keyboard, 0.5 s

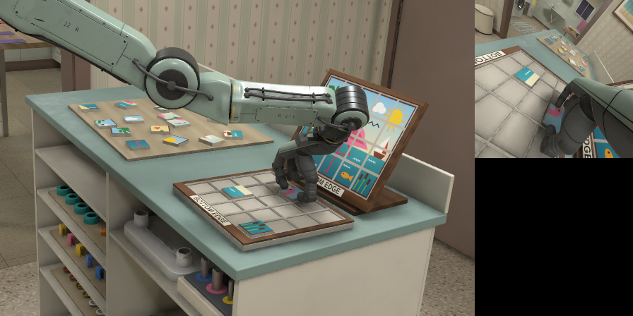R 160 593 1383, 0 100 0, -50 0 87, 29, tips 22 23 129, 22 88 130, 8 54 75, -14 52 68. Base. Camera 611, 2 35 94, 100 -7 0

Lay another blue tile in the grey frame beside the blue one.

> r16 w1 z2 middle 0 -1 7 ring 0 -2 5
